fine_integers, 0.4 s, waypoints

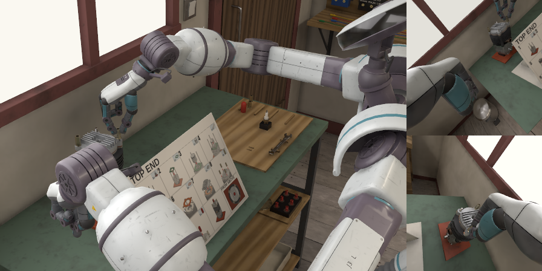R 794 37 277, 4 4 -100, 83 56 5, 0, tips 22 46 153, 25 70 154, 9 56 79. L 678 474 286, 0 0 -100, -87 50 0, 0, tips 30 -55 100, 26 -60 154, 8 -55 93. Base. Camera 178 1207 1038, 25 -82 -51, -95 -31 3
79350,3703,27710,14702,27570,823,0,2213,4608,15251,2452,6989,15389,886,5594,7875,67813,47363,28579,-15735,27162,54,0,2958,-5507,9972,2610,-6004,15380,830,-5482,9298,0,0,0

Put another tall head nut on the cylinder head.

79384,3701,27231,14701,27567,826,0,2240,5076,15107,2548,6549,15317,883,5602,7876,67806,47349,28583,-15735,27161,57,0,2957,-5536,9981,2569,-5983,15402,829,-5480,9286,-6,-7,4
